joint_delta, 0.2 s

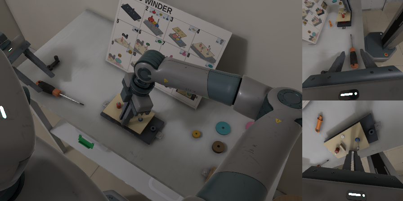R joints 81 13 -97 112 -88 71 -46, 396 86 57, -26 20 -94, -60 -80 -1, 9. L joints 81 98 -110 116 -52 51 91, 357 413 60, 10 -69 -72, -99 -15 0, 62. Torso joints 675. Base. Camera 79 -203 850, 46 27 -85, 55 -84 3

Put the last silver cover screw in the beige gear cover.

R480535508582369470879491 L501501502500500503502500 T498 B500500500
